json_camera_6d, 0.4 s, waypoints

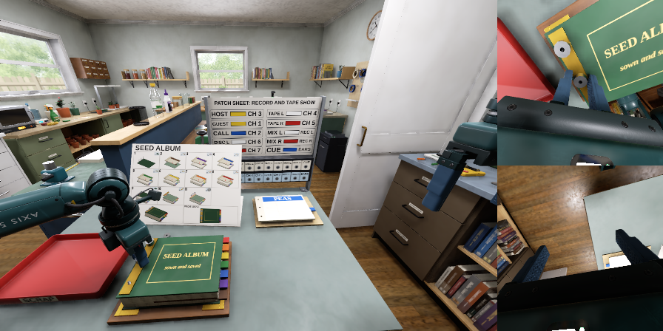R 352 56 275, 0 90 43, -100 2 -4, 110. L -270 228 428, 1 90 44, 81 25 -53, 26. Base. Camera 473, 0 -90 -43
{"right": {"position": [0.352, 0.056, 0.275], "rotation": [0.043, 0.429, -0.902, -0.999, 0.019, -0.039], "gripper": 0.110}, "left": {"position": [-0.270, 0.228, 0.428], "rotation": [0.590, -0.362, 0.722, 0.808, 0.250, -0.534], "gripper": 0.026}, "base": [0.000, 0.000, 0.000]}

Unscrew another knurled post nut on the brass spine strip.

{"right": {"position": [0.352, 0.056, 0.275], "rotation": [0.043, 0.429, -0.902, -0.999, 0.019, -0.039], "gripper": 0.110}, "left": {"position": [-0.270, 0.228, 0.428], "rotation": [-0.227, -0.429, 0.874, 0.974, -0.110, 0.199], "gripper": 0.015}, "base": [0.000, 0.000, 0.000]}
